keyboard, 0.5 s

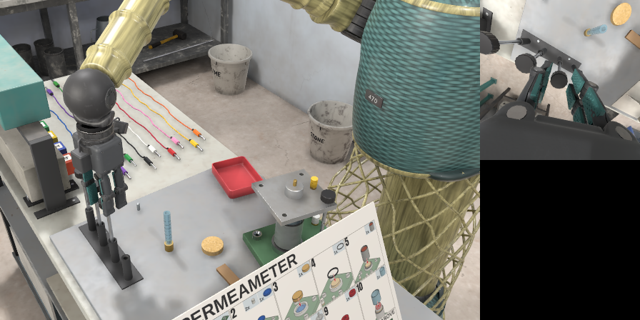R -240 641 739, 0 100 0, 76 0 -64, 38. Base. Camera 840, 2 59 81, 100 -4 0

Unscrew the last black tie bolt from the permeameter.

> d46 r78 w2 e15 z8
